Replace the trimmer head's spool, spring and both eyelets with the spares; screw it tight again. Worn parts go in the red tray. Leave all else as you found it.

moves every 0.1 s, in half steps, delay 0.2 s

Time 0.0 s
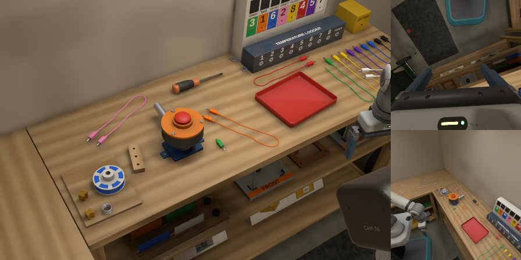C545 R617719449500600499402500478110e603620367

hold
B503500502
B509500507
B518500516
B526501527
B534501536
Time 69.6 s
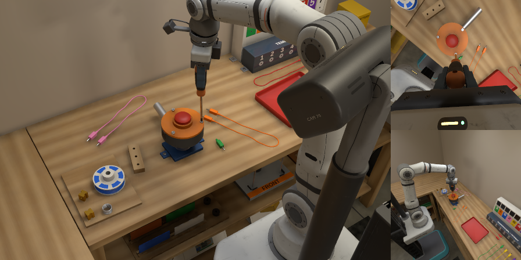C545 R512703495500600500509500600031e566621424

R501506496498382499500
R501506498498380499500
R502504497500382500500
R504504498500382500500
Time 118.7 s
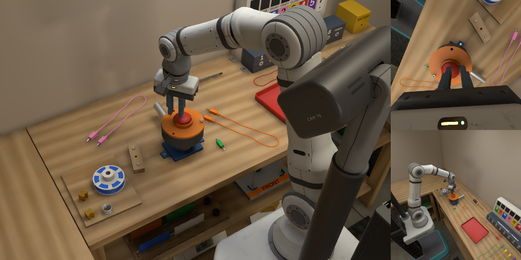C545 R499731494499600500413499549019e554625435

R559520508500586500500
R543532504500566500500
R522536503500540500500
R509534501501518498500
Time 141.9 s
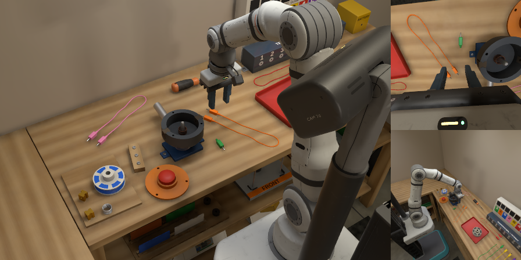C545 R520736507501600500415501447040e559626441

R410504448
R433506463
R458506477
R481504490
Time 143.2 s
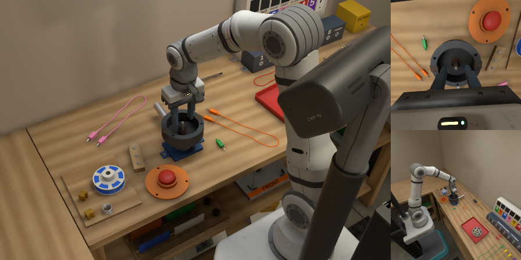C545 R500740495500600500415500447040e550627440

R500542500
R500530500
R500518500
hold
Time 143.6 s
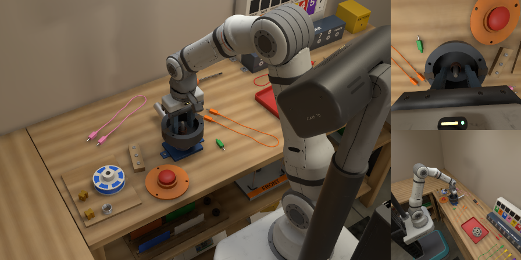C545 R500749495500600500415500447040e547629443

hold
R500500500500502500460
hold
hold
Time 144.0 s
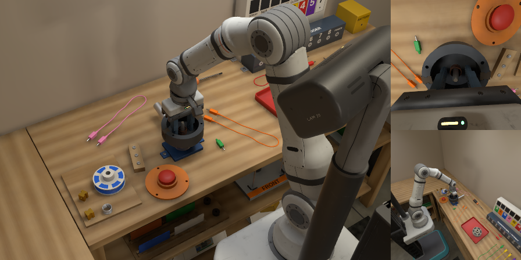C545 R500750495500600500415500447040e546630444

hold
hold
hold
hold
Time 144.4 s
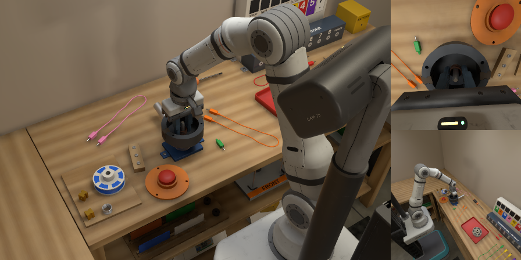C545 R500750495500600500415500448025e546630444

hold
R500488500
R500472500
R501450498
R503436499
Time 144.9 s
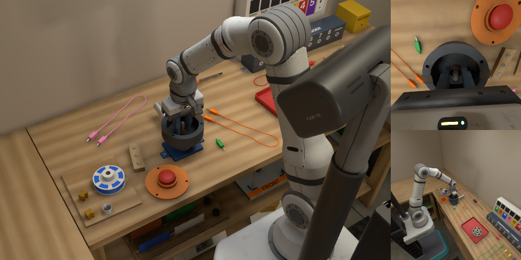C545 R500748495500600500415500448025e547629443

R513434506
R528442516
R556462535
R583486548
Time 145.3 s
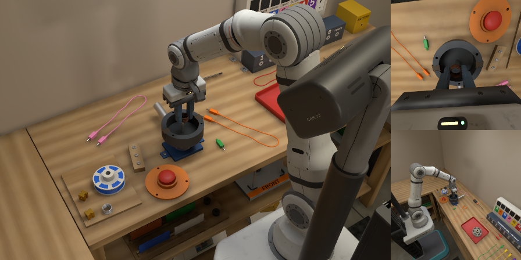C545 R502735497500600500415500448025e553626437

R599504556
R607512559
R609520560
R608528562
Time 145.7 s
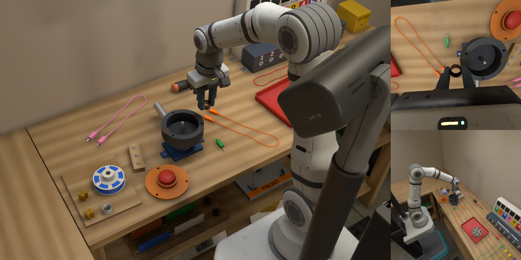C545 R522734508499600500415499448025e560625440

R606534561
R606536561
R608536562501498498500
R608536562
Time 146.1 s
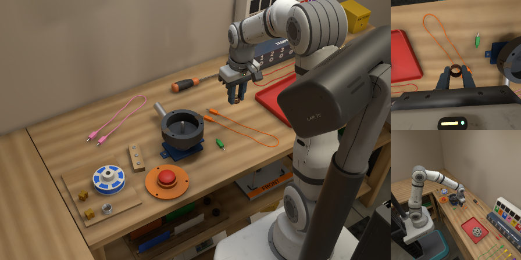C545 R544740521499600500415499448025e565627448

R606536561
R606536561
R601538557
R591540551
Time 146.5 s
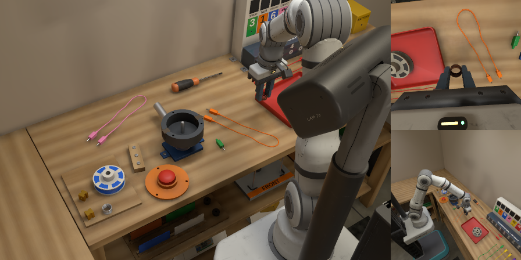C545 R567748534499600500415499447025e573632460

R567548537
R539556524
R517556511
R505548503
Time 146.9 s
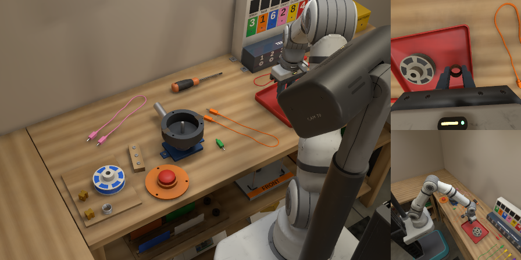C545 R582758542499600500415499447025e579639471

R500532500
R500516500500500500511
hold
R500500500
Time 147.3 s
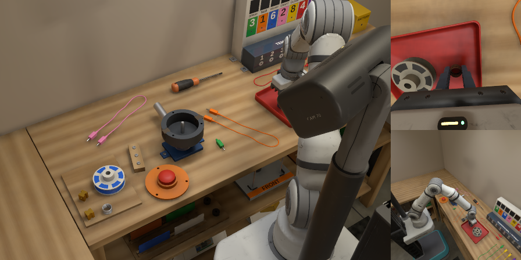C545 R582765542500600500415500447025e579643475

hold
hold
hold
R500490500
R498478499
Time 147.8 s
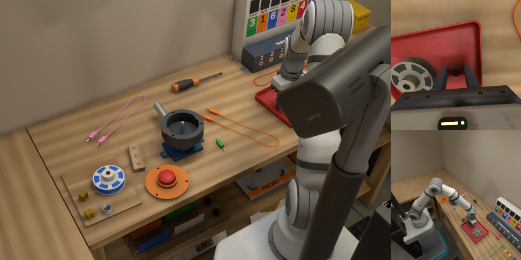C545 R582765542500600500415500447036e579643475

R497458498
R488446492500500500495
R469444482
R444452468
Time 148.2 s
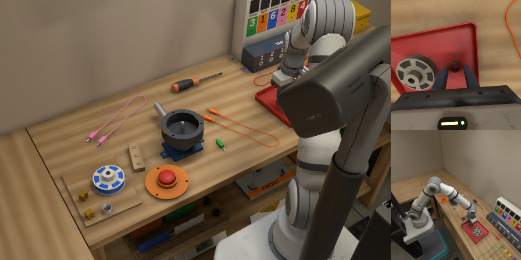C545 R580756541500600500415500447035e578639470

R421460457
R406466447
R399470443
R399470443
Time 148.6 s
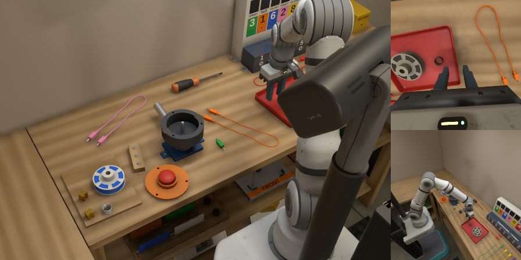C545 R566748533500600500415500447031e572632460

R398470444
R398470444
R399470443
R399470443
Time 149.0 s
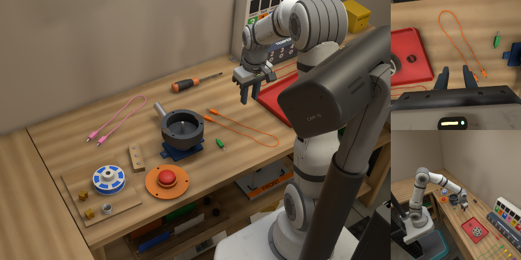C545 R544742521500600500415501447031e565628449

R399474443
R399480445
R411492450
R424502459
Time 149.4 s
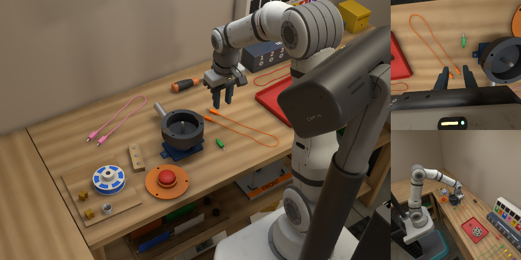C545 R523737509501600500415501447031e560626441

R449510471
R471512486
R489508495
hold
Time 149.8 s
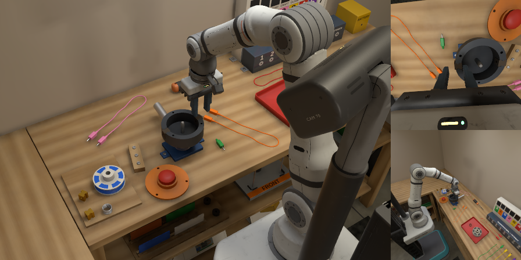C545 R511738502500600500415501447031e555626440

hold
hold
R500508500
R500518500
R500528500
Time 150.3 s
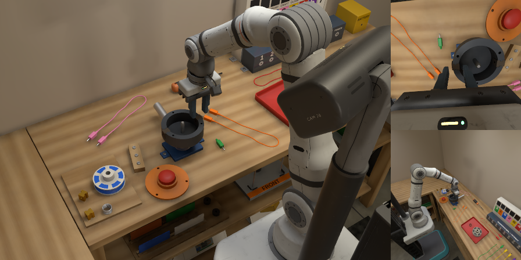C545 R511739502500600500415500447031e555626441

R502532501
R502526501
R500516500
hold
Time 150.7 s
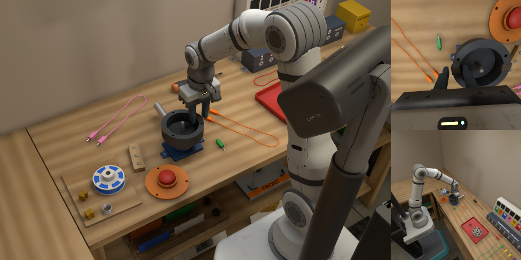C545 R511745502500600500415500447031e553628444

hold
R500500500500500500469
hold
hold
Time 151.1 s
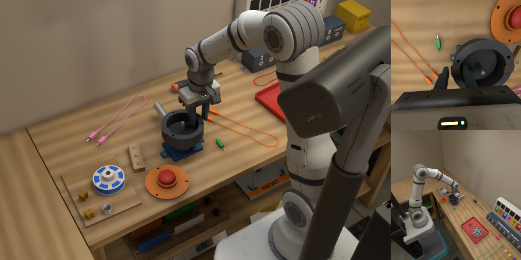C545 R511746502500600500415500447028e553628444

hold
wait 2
R500488500
R501474498
R504456501
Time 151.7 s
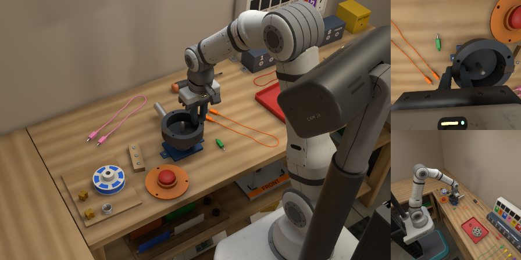C545 R511746502500600500415500447018e553628444

R509444504
R530448513
R558462521
R583486534
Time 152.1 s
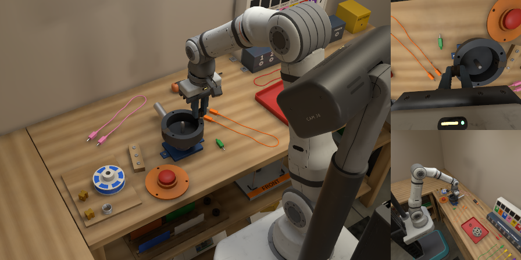C545 R514735503500600500415500447018e557625439

R601508540
R610522544
R611530542
R611532542
